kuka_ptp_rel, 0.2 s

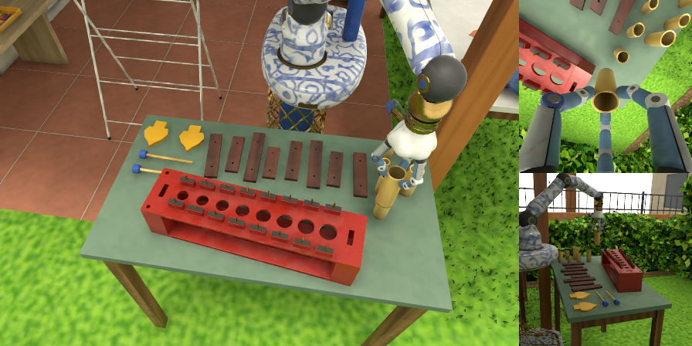R joints -24 40 3 72 -2 68 -59, 562 241 266, 0 1 -100, 7 100 1, 37, tips 0 -26 146, 23 13 146, -23 13 146. Torso joints 588. Base. Camera 1091 16 901, -60 -9 -79, -15 99 0

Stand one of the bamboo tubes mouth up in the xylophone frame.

PTP_REL {A1 4.11, A2 1.18, A3 -0.49, A4 -3.79, A5 0.18, A6 2.35, A7 -3.54}
GRIP(22.0)
